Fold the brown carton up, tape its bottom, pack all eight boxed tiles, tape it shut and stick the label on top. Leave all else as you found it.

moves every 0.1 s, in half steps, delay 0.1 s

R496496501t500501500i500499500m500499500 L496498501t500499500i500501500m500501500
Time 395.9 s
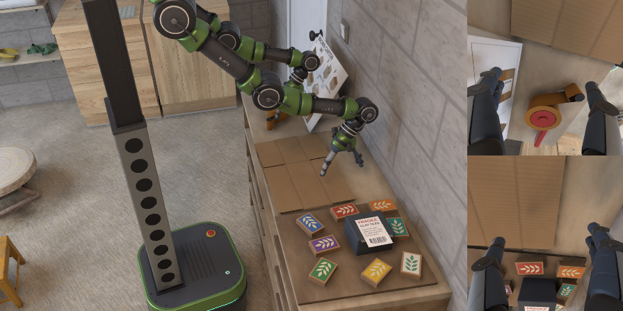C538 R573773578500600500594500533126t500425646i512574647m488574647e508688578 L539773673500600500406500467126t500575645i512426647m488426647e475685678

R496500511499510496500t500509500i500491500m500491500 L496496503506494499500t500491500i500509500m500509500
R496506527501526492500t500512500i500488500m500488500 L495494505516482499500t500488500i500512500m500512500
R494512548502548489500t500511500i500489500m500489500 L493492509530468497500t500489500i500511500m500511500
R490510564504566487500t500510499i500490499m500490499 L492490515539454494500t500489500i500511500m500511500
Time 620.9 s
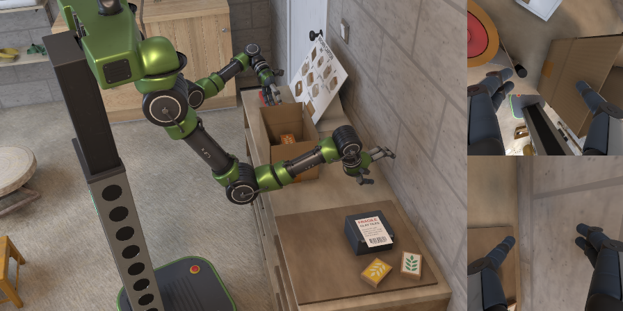C538 R600755548578552536552415510097t500442645i512556647m488556647e484738523 L520761672528588461532453418099t500559645i512442646m488442647e433731654

R542556359557614539500
R534554361557614541500
R524550360557612541500
R515544360557612541500
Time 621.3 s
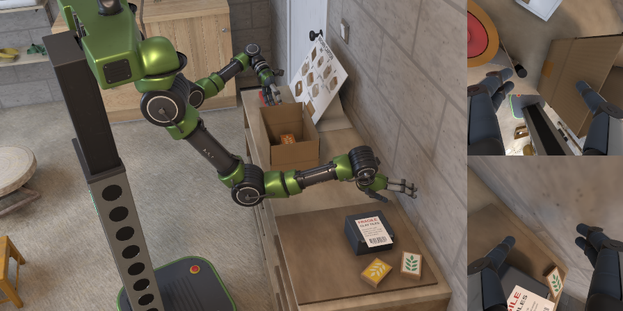C538 R609764524577564502554436446097t500442645i512556647m488556647e491734517 L520761672528588461532453418099t500559645i512442646m488442647e433731654

R507536359558610543500
R502526362560608543500
R497512371557600541500
R493500384553590536500
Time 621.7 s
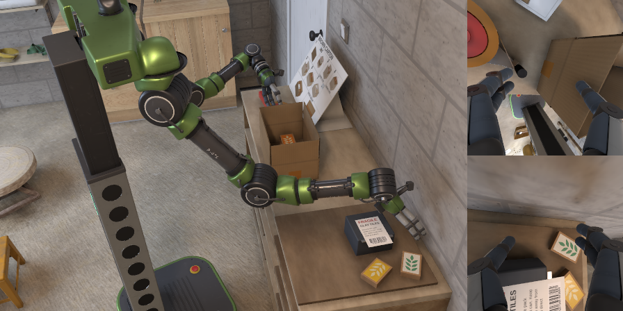C538 R611772500553583484515472405097t500442645i512556647m488556647e499727508 L520761672528588461532453418099t500559645i512442646m488442647e433731654

R491494406541572528500
R491492431530554521500
R494494461518532511500
hold
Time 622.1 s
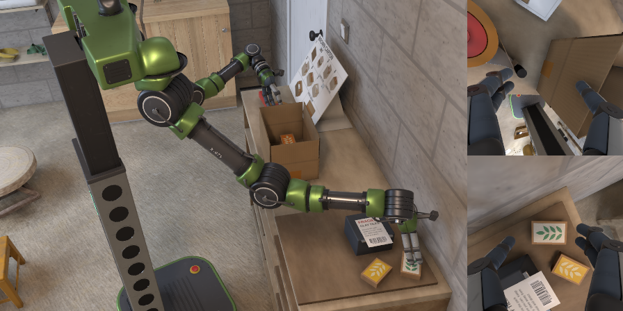C538 R610773482529595489473497404097t500442645i512556647m488556647e506718498 L521760671528588461532453418099t500559645i512442646m488442647e433731654

R495496497502504502500
hold
hold
hold
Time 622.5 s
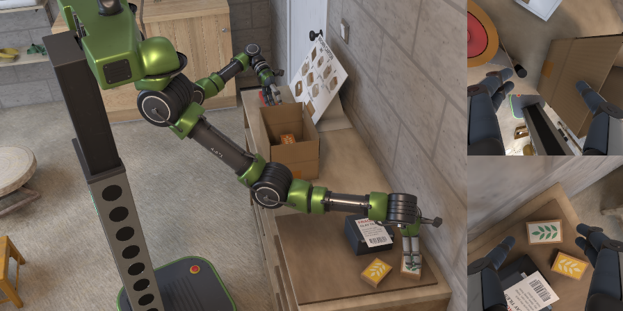C538 R609772480526596491467500406097t500442645i512556647m488556647e507717496 L521761672528588461532453418099t500559645i512442646m488442647e433731654

hold
hold
R497498505
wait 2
R496496501
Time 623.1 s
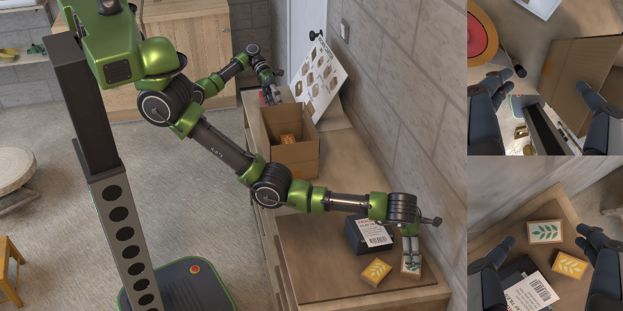C538 R609772480526596491467500406097t500442645i512556647m488556647e507717496 L521760672528588461532453418099t500559645i512442646m488442647e433731654

R496496501
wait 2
R496520503t500502500i500499500m500499500
R494542503t500506500i500496500m500496500
R494568503t500502500i500499500m500499500
R496578503t500506500i500495500m500495500
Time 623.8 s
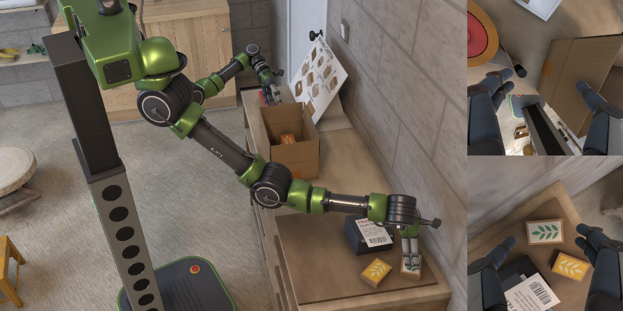C538 R609775481526596491467500406094t500444645i512556647m488556647e507717497 L520760672528588461532453418099t500559645i512442646m488442647e433731654

R496572503t500498500i500501500m500501500
R496556503t500504500i500496500m500496500
R496532501500502498500t500505500i500495500m500495500
R496514501t500505500i500495500m500495500
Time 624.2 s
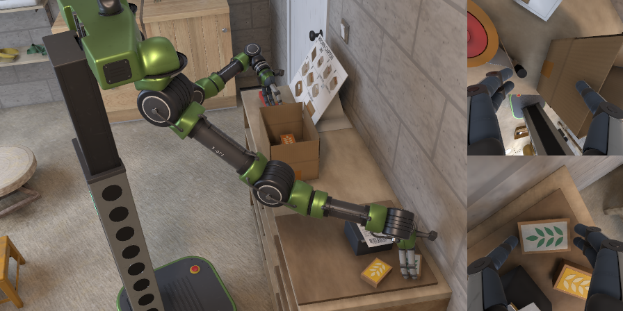C538 R609788481526596491467500406089t500447645i512553647m488553647e508715496 L521761672528588461532453418099t500559645i512442646m488442647e433731654

Rt500501500i500495500m500495500
R496500501500500500500t500503500i500498500m500498500
Rt500511500i500493500m500492500
Rt500519499i500488500m500487500
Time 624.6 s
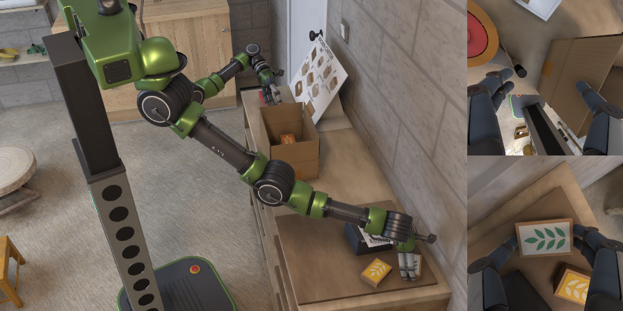C538 R609790481526596491466500406082t500450645i512549647m488549647e509715496 L520760672528588461532453418099t500559645i512442646m488442647e433731654

Rt500519499i500487500m500486500
R496494503i500486500m500485500
R496474503t500514499i500487500m500487500
R496450503500498498500t500513499i500488500m500488500
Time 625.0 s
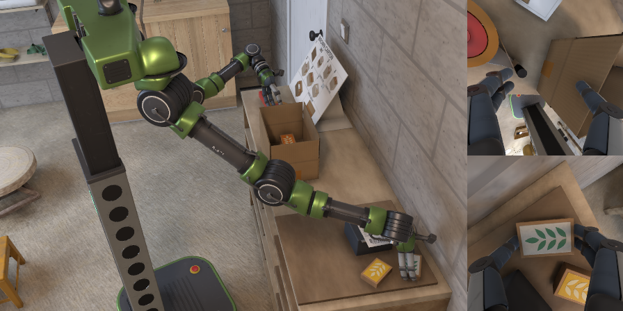C538 R609790481526596491466500406078t500453645i512549647m488549647e509714496 L521761672528588461532453418099t500559645i512442646m488442647e433731654

R499420504495492495500t500512499i500489500m500489500
R500404512490480489500t500511500
R506414525481458481500i500490500m500490500
R510434539469436471500t500510500
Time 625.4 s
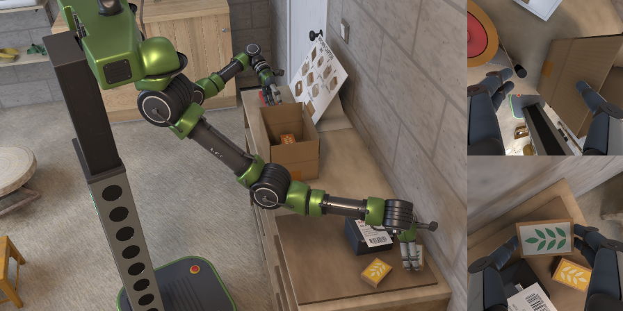C538 R610777482530595489473498404079t500453645i512549647m488549647e506718497 L521760672528588461532453418099t500559645i512442646m488442647e433731654

R515448554459416460500i500491500
R517448568452404453500t500511500
R515442581447398450500i500490500
R513434589447396450500
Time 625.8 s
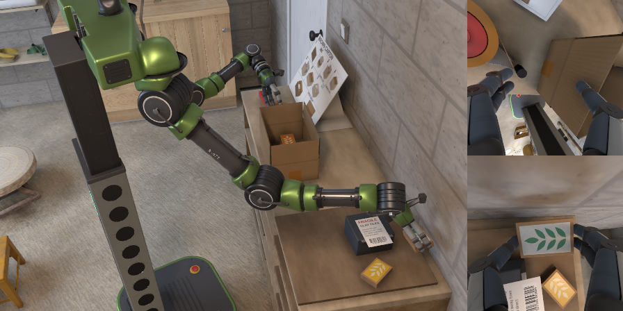C538 R613768491557582489518475405079t500452645i512549647m488549647e502724502 L521761672528588461532453418099t500559645i512442646m488442647e433731654

R508428598445396450500
R503422603445396450500
R492422611442396453500
R485420616440396455500
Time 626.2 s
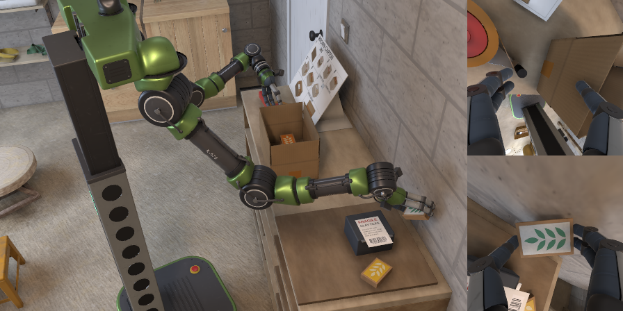C538 R615756508579560509553438443079t500452645i512549647m488549647e497728508 L520760672528588461532453418099t500559645i512442646m488442647e433731654

R473424622438396457500
R464428626439396459500
R454434627437396462500
R446440626433396464500
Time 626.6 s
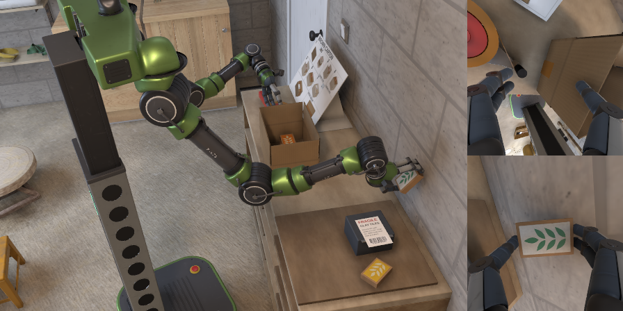C538 R611743529578548539551414504079t500452645i512548647m488548647e496731514 L520761672528588461532453418099t500559645i512442646m488442647e433731654

R437450624432396467500
R429458623430396471500t500512499
R421466621429396475500
R414474620427398477500
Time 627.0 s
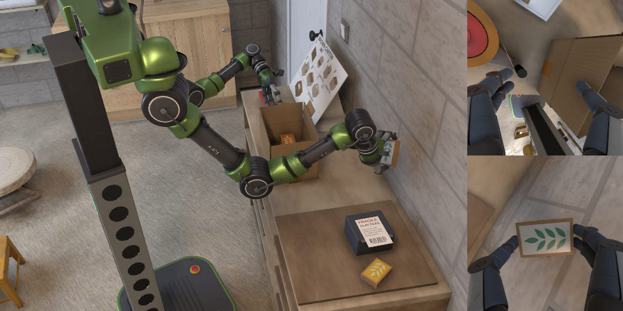C538 R601735551557556560514421560079t500452645i512549647m488548647e495731522 L520761672528588461532453418099t500559645i512442646m488442647e433731654

R408482617426398480500
R401488614424398484500
R392494609423398488500
R386500606424398492500t500511500i500491500m500491500
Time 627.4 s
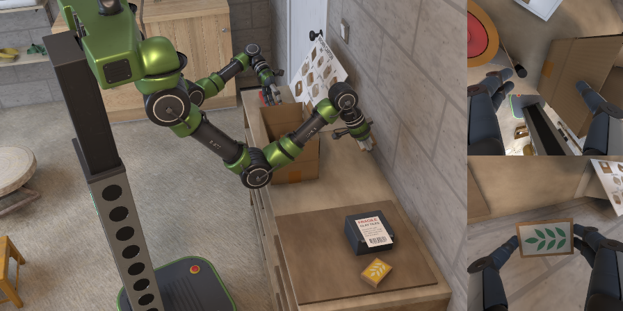C538 R585733571528578556462455581079t500452645i512549647m488548647e494731533 L520761672528588461532453418099t500559645i512442646m488442647e433731654

R379506603424398494500
R375510602422396497500t500510500
R368512599423396500500i500492500
R363514593423400502500
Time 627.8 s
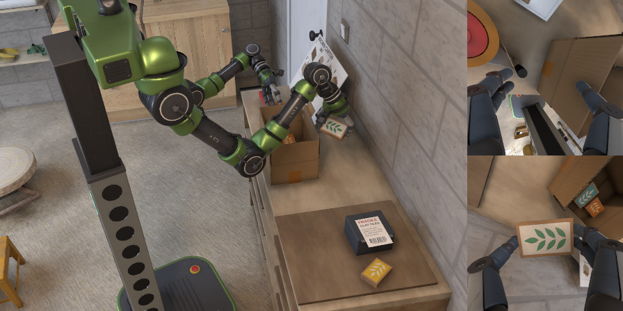C538 R564734588505597525418490556079t500452645i512549647m488548647e489731546 L520761672528588461532453418099t500559645i512442646m488442647e433731654

R368516583430408503500
R378516571436416504500
R402514555450434504500
R427510538462450502500
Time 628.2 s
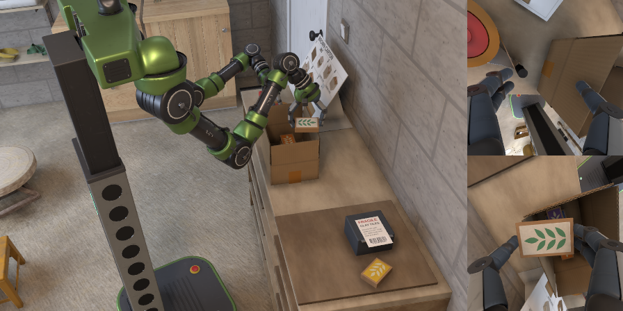C538 R542737601500599485400501507079t500452645i512549647m488548647e478732558 L520761672528588460532453418099t500559645i512442646m488442647e433731654

R457506521478470502500
R479502508
hold
hold
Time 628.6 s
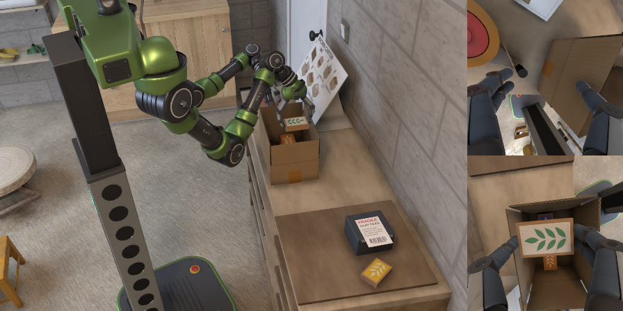C538 R535738605503596472401500489079t500452645i512549647m488548647e472733562 L520761672528588460531453418099t500559645i512442646m488442647e433731654

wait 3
R499500496
R501500494
hold
R499498496
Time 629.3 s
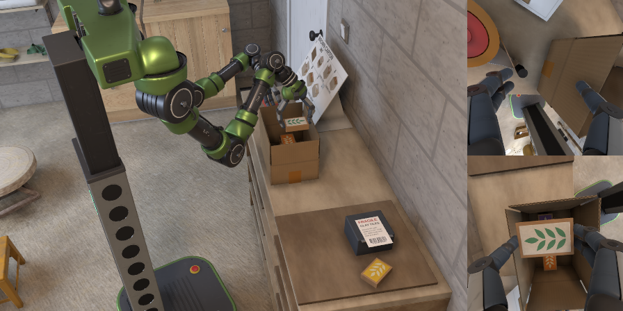C538 R535739605503596472401500489079t500452645i512549647m488548647e472733561 L520761672528588460532453418099t500559645i512442646m488442647e433731654

hold
hold
R498520498
R499548496
R499586496
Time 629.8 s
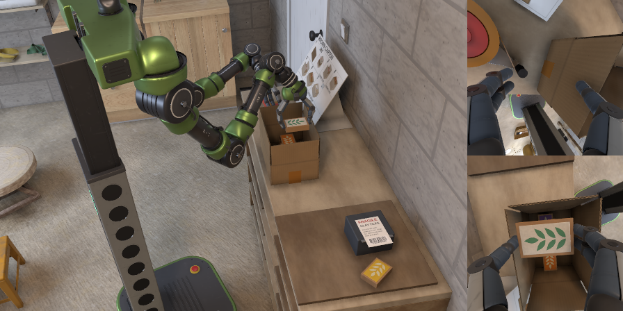C538 R535740605503596472401500489079t500452645i512549647m488548647e472733561 L520761672528588460532453418099t500559645i512442646m488442647e433731654

R499614496
R499634494502498500500
R497638494
R497622496
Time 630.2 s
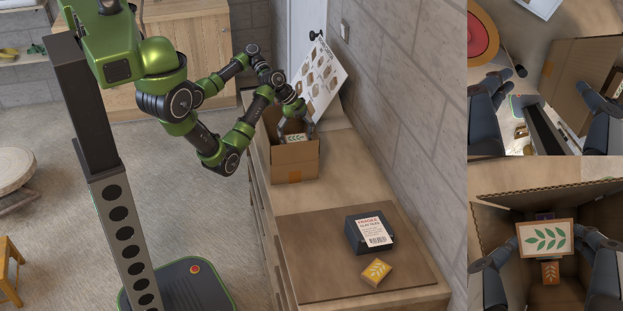C538 R535760605503596472401500489079t500452645i512549647m488548647e467738556 L520761672528588460532453418099t500559645i512442646m488442647e433731654

R497600496
R500576498
R499558496t500508500i500494500m500494500
R500534498t500503500i500498500m500498500
